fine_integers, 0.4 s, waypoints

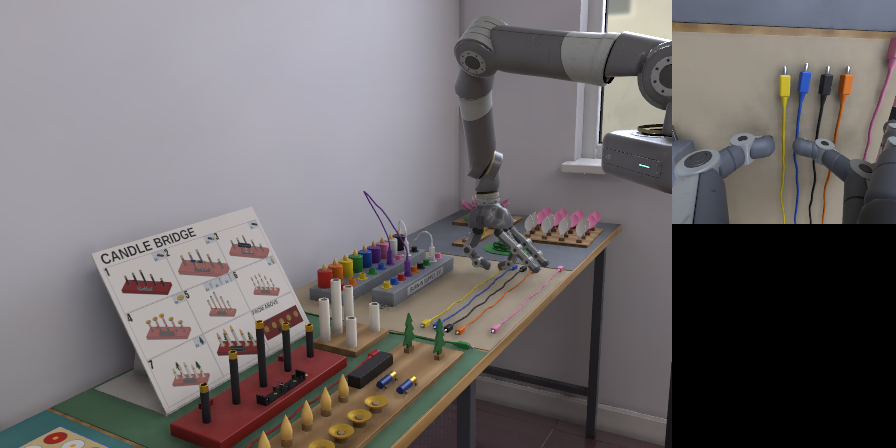R 223 -502 20, -9 8 -99, -73 68 12, 20, tips 0 -23 158, 30 124 157, 0 21 160, -30 124 157. Base. Camera 798 1182 570, -9 -97 -23, -99 10 -4
22257,-50211,2006,12346,-28318,-1675,2035,0,-2299,15767,3034,12399,15740,0,2066,16037,-3034,12441,15715,0,0,0

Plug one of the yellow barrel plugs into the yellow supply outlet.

19838,-52864,2801,12465,-28593,-597,1839,0,-2192,15764,3034,12480,15655,0,1965,16037,-3034,12375,15756,-2,0,-1
